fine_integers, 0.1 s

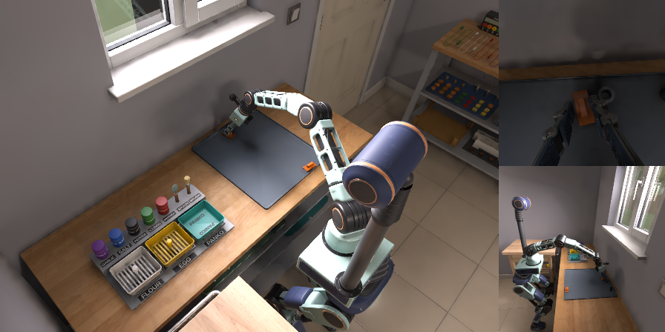R 763 -179 47, 44 8 -90, 19 -98 0, 30. Base. Camera -187 792 1364, 42 -50 -76, -74 -67 4
76258,-17909,4731,-30064,-2819,-7030,2968,0,0,0

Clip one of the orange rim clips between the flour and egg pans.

76246,-17879,4329,-30083,-2739,-7005,2970,-6,3,0
